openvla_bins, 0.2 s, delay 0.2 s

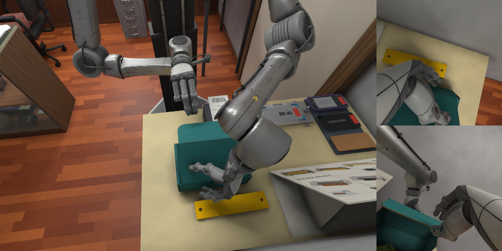R 10 -46 542, 15 99 6, -9 8 -99, 19, tips 16 32 135, 26 68 135, 6 68 136, -11 43 71. L 30 153 523, -76 11 64, -43 -82 -37, 70, tips 12 -8 134, 25 -94 135, 7 -94 135, -11 -43 71. Base. Camera 1423, -2 -54 -84

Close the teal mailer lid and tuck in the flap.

134 142 128 129 126 129 48 128 128 128 128 128 128 128 128 128 128 128 128 128 128 128 128 128 128 171 128 128 128 128 128 128 128 128 128 128 128 128 128 128 128
